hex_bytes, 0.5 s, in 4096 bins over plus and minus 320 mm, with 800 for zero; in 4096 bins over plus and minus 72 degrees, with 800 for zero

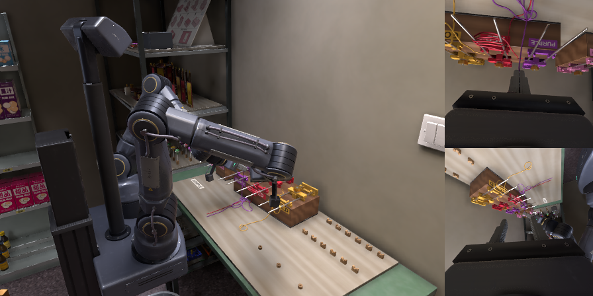R 122 440 839, -4 62 79, -100 1 -6, 50. L 74 547 1133, 67 57 47, -57 0 82, 0. Base. Camera 1522, -1 37 93, 100 2 0

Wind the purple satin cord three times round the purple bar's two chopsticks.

8008008008008008008C6800800800800800800FFE800800800
